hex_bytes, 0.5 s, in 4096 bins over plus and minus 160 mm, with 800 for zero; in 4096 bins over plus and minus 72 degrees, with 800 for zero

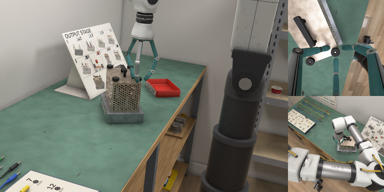R 17 385 1190, 0 100 0, 77 0 -64, 39, tips 0 -26 199, 22 13 200, -23 13 199. Base. Camera 560, 3 36 93, 100 -9 0

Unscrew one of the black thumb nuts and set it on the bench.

8007FD8068027FDE5AD6F8008427F47B27D27F584F7D37EE800800800
